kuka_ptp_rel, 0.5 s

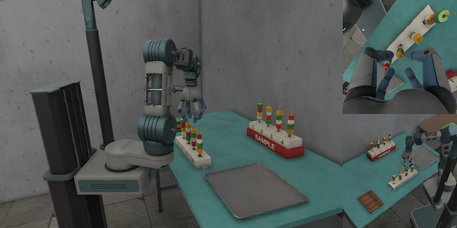R joints 18 -86 6 105 0 69 49, 342 270 214, 0 0 -100, 94 35 0, 50, tips 0 -35 157, 34 0 157, 0 34 157, -35 0 157. Torso joints 572. Base. Camera 354 -828 574, -10 95 -29, 99 9 -6

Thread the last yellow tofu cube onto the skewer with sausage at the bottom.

PTP_REL {A1 -1.96, A2 -11.19, A3 -13.03, A4 5.56, A5 -0.15, A6 7.48, A7 13.30}
GRIP(49.7)
